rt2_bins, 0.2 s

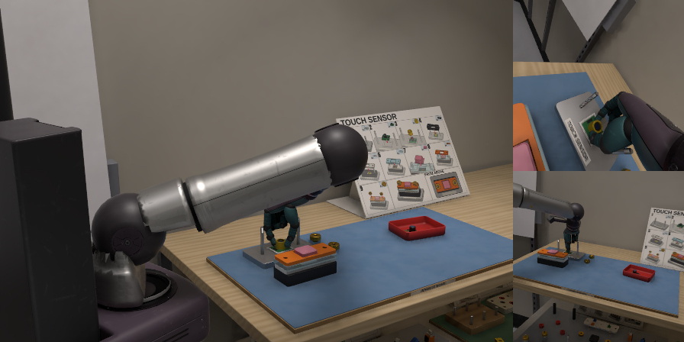R 549 92 47, 0 1 -100, -27 96 0, 9, tips 15 30 124, 16 64 125, 7 45 63, -10 43 55, -22 42 51. Base. Camera -451 -729 571, 72 64 -26, 66 -75 -1

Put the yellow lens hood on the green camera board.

0 128 128 128 128 128 128 233 127 121 130 127 135 130 128 128 128 128 128 128 128 128 128 128 128 128
